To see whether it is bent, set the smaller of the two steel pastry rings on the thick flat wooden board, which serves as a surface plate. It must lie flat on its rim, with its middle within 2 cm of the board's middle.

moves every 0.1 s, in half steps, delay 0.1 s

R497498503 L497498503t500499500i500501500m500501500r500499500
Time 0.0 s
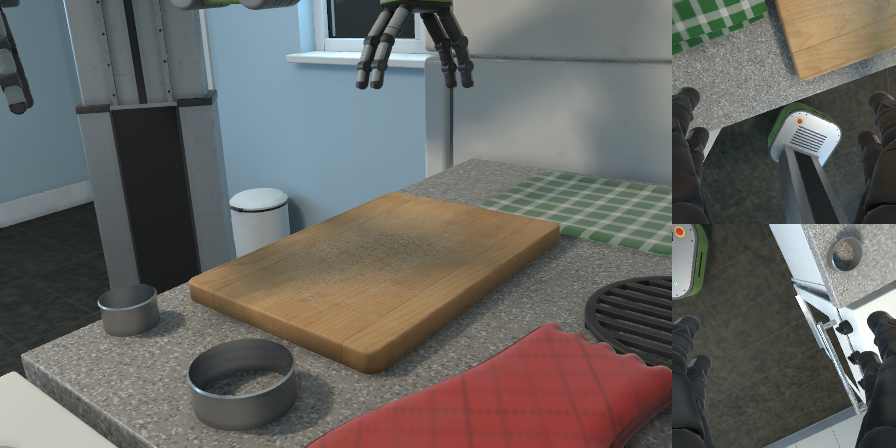C520 R419526417514599495539489409126t518426647i518574647m482574647r482426647e381489488 L530536481496599485413489452126t518574647i518426647m482426647r482574647e476499538

L489500494497500499500t500494500i500506500m500506500r500494500
L476504482494502496500t500488500i500512500m500512500r500488500
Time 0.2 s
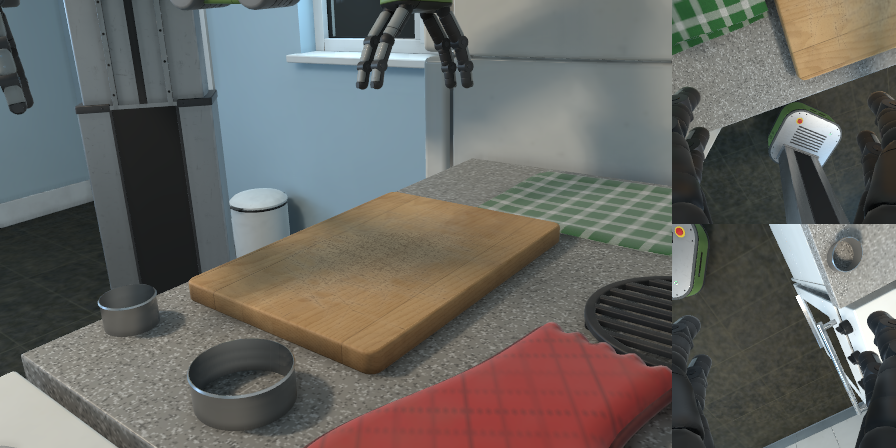C520 R419526417514599495539489409126t518426647i518574647m482574647r482426647e381489488 L530536481496599484413489452126t518573647i518427647m482427647r482573647e476499538

L457508465490504495500t500489500i500512500m500512500r500489500
L443510451486506492500t500491500i500511500m500511500r500489500
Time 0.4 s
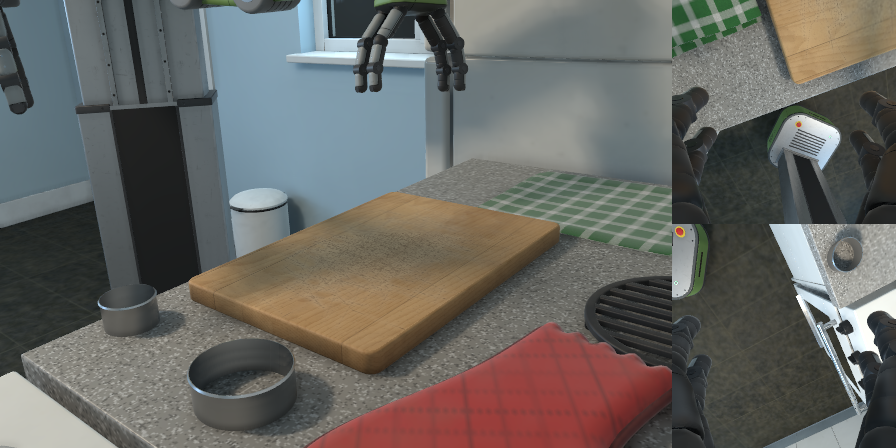C520 R419526417514599495539489409126t518426647i518574647m482574647r482426647e381489488 L527537479497598482413489453114t518565647i518435647m482435647r482565647e475501538

L429512439482508492500t500494500i500511500m500511500r500489500
L423512433479510491500t500495500i500511500m500511500r500489500
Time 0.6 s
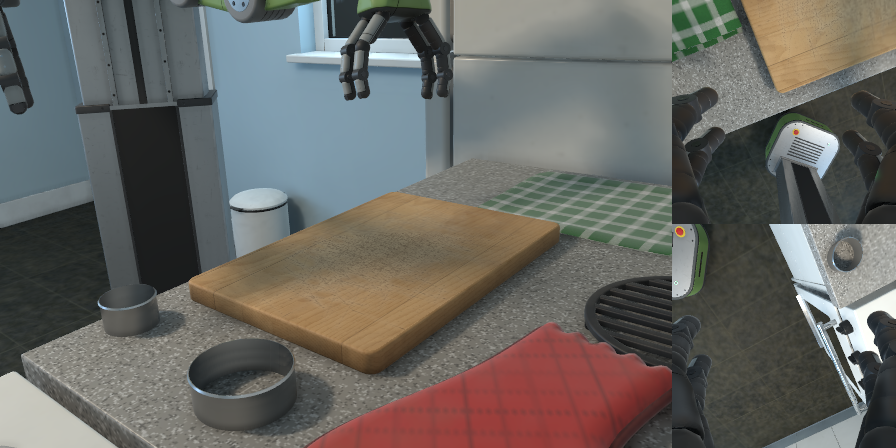C520 R419526417514599495539489409126t518426647i518574647m482574647r482426647e381489488 L523537475499598479412489455105t518561647i518440647m482440647r482560647e472504539

L419512430479508491500t500495500i500504500m500504500r500496500
L419514430479508491500t500493500i500504500m500504500r500496500
